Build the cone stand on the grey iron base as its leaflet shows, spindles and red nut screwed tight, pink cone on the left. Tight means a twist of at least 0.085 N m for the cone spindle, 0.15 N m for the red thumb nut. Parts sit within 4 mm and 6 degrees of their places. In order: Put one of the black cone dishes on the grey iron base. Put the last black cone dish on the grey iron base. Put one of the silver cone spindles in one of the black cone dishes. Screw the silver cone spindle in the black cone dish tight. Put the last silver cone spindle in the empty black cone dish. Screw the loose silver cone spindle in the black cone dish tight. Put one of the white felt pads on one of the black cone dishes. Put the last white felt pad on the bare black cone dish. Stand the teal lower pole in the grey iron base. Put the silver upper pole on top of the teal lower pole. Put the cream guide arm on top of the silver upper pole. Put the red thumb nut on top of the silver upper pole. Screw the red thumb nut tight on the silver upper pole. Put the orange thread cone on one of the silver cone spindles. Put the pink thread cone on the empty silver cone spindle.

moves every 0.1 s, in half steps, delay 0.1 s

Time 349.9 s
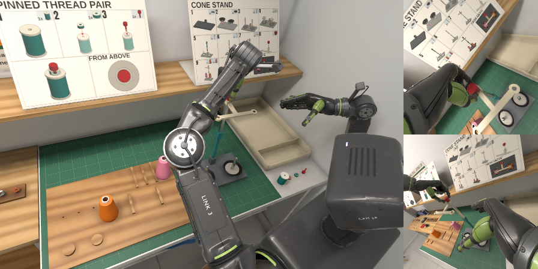C544 R603626413417542463459500591096t515488623i521606624m504606625r487607622l472604602e673679395 L545621423501600502505502400013t517473624i515434626m507455568r490459561l479459555e508606339

Li504517495m500500501r500500501
Lt497483496i504517495
Lt498481496i504518495
Lt499480496i504519494
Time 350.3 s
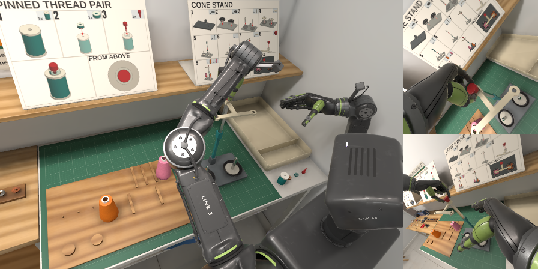C544 R603626413417542463459500591096t515488623i521606624m504606625r487607622l472604602e673679395 L545620423501600502505502400012t511472624i518434626m507455569r490459562l478459556e508606339

Lt500480496
Lt502480497i500519495
Lt505481497
Lt497499501i503502500
